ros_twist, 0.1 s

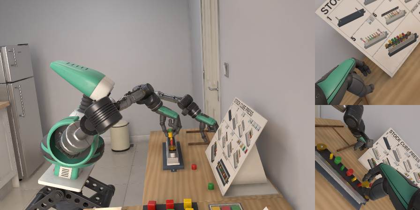R 480 -62 138, -1 -1 -100, 98 21 -1, 13, tips 14 30 125, 25 57 126, 6 59 125, -10 43 56, -22 42 51. L 675 84 49, 9 0 -100, -95 30 -8, 31, tips 15 -24 125, 24 -70 126, 6 -70 125, -10 -41 66, -22 -39 60. Base. Camera 468 -1352 544, -3 98 -21, 100 1 -7

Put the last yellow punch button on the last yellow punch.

right_twist: {linear: {x: 0.009, y: 0.083, z: -0.026}, angular: {x: 0.00, y: 0.00, z: 0.00}}
right_gripper: {position: 0.000}
right_thumb: {thumb_x: 0.000, thumb_y: 0.000, thumb_z: 0.000}
right_index: {index_x: 0.000, index_y: 0.000, index_z: 0.000}
right_middle: {middle_x: 0.000, middle_y: 0.000, middle_z: 0.000}
right_ring: {ring_x: 0.000, ring_y: 0.000, ring_z: 0.000}
right_little: {little_x: 0.000, little_y: 0.000, little_z: 0.000}
left_twist: {linear: {x: 0.233, y: -0.012, z: 0.015}, angular: {x: 0.02, y: -0.11, z: -0.09}}
left_gripper: {position: 0.032}
left_thumb: {thumb_x: 0.000, thumb_y: 0.000, thumb_z: 0.000}
left_index: {index_x: 0.000, index_y: 0.000, index_z: 0.000}
left_middle: {middle_x: 0.000, middle_y: 0.000, middle_z: 0.000}
left_ring: {ring_x: 0.000, ring_y: 0.000, ring_z: 0.000}
left_little: {little_x: 0.000, little_y: 0.000, little_z: 0.000}
cmd_vel: {linear: {x: 0.000, y: 0.000}, angular: {z: 0.00}}
